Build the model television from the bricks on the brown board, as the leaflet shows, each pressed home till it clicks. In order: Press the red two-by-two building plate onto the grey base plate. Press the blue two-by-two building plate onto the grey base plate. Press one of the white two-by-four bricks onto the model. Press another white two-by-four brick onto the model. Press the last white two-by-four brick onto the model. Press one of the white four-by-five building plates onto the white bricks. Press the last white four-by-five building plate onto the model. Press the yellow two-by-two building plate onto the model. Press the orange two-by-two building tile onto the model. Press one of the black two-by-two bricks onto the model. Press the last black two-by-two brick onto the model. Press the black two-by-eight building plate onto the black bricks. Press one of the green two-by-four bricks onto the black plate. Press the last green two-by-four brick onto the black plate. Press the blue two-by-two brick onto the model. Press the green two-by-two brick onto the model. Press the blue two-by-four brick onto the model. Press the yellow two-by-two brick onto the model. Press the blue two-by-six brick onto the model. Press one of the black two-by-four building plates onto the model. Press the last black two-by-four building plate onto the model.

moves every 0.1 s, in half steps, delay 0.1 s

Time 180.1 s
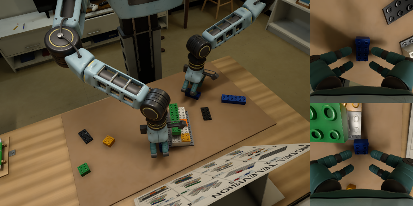C549 R497660339500600500510500401033t519475609i519525609m481525609r481475609e434580375 L535660405500600500450500413036t519526611i519474610m481474610r481526610e595580445

hold
hold
R499494502
R499490502
R499494502
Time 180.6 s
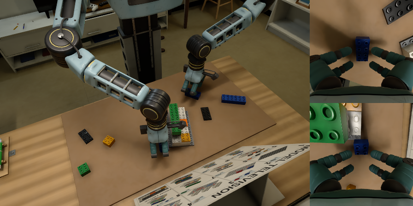C549 R497660339500600500510500401033t519475609i519525609m481525609r481475609e434580375 L535660405500600500450500413036t519526611i519474610m481474610r481526610e595580445

R498502504
hold
hold
hold
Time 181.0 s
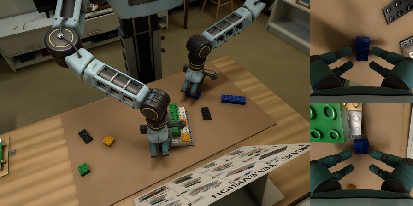C549 R497661339500600500510500401033t519475609i519525609m481525609r481475609e434580375 L535660405500600500450500413036t519526611i519474610m481474610r481526610e595580445

hold
R499502502501500492500
R497504501503500484500
R496508500501500477500
R496510500501500472500
